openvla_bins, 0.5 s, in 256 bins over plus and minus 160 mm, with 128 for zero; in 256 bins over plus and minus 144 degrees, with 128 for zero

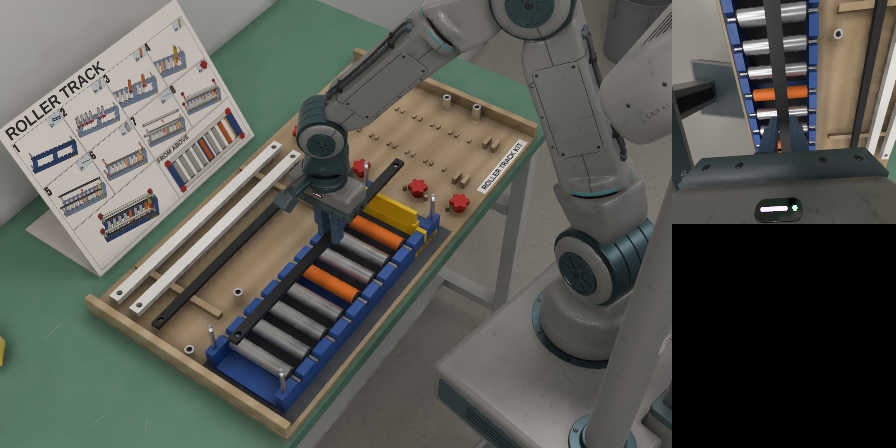R -8 12 1472, 4 66 75, -81 -42 41, 15. Base. Camera 2088, -4 -65 -76

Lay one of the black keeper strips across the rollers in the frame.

169 155 115 128 128 128 0 128 128 128
